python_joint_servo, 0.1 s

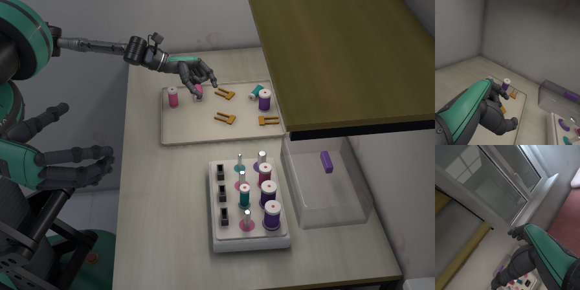R joints 53 41 1 139 52 -86 114, 466 -157 506, 51 84 -16, 84 -53 -10, 96, tips 15 -12 123, 21 106 124, 4 106 125, -13 107 122, -28 104 102. L joints -31 45 32 133 21 -47 104, 466 408 149, 71 -38 -60, -47 -88 1, 28, tips 15 -17 124, 15 -77 126, 6 -44 74, -10 -40 66, -21 -39 59. Torso joints 223. Base. Camera 790 -550 946, -21 67 -71, 96 27 -3
right.servo_j([0.920, 0.718, 0.023, 2.425, 0.910, -1.499, 1.998])
right.gripper.move(0.096)
right.move_thumb(0.015, -0.012, 0.123)
right.move_index(0.021, 0.106, 0.124)
right.move_middle(0.004, 0.106, 0.125)
right.move_ring(-0.013, 0.107, 0.122)
right.move_little(-0.028, 0.104, 0.102)
left.servo_j([-0.539, 0.791, 0.551, 2.313, 0.370, -0.828, 1.822])
left.gripper.move(0.028)
left.move_thumb(0.015, -0.017, 0.124)
left.move_index(0.015, -0.077, 0.126)
left.move_middle(0.006, -0.044, 0.074)
left.move_ring(-0.010, -0.040, 0.066)
left.move_little(-0.021, -0.039, 0.059)
torso.move(0.223)
base.move(0.000, 0.000, 0.000)

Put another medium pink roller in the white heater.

right.servo_j([0.916, 0.719, 0.022, 2.427, 0.908, -1.498, 1.998])
left.servo_j([-0.783, 0.682, 0.740, 2.349, 0.491, -0.660, 1.706])
left.gripper.move(0.029)
torso.move(0.224)
